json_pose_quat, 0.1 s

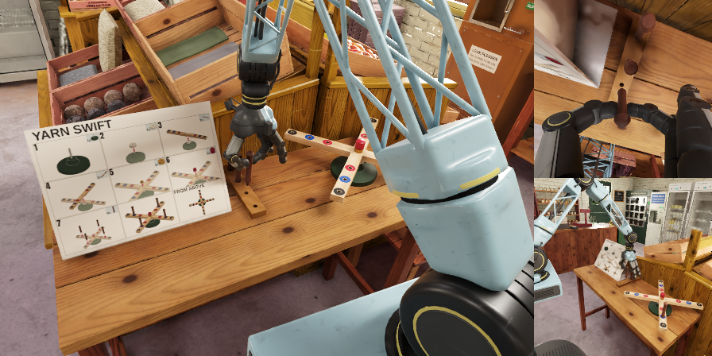R 693 40 121, -1 3 -100, 34 -94 -4, 10, tips 0 -19 157, 30 102 174, 0 14 159, -30 96 176. Base. Camera -56 326 705, 72 -33 -62, -37 -93 6
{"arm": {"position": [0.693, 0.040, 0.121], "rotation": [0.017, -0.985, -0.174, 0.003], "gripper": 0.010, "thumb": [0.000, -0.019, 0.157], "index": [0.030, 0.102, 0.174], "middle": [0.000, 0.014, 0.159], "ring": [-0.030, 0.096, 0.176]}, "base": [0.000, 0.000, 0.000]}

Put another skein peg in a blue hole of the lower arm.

{"arm": {"position": [0.702, 0.009, 0.154], "rotation": [0.018, -0.985, -0.174, 0.004], "gripper": 0.000, "thumb": [0.000, -0.009, 0.152], "index": [0.030, 0.109, 0.169], "middle": [0.000, -0.003, 0.150], "ring": [-0.030, 0.095, 0.176]}}
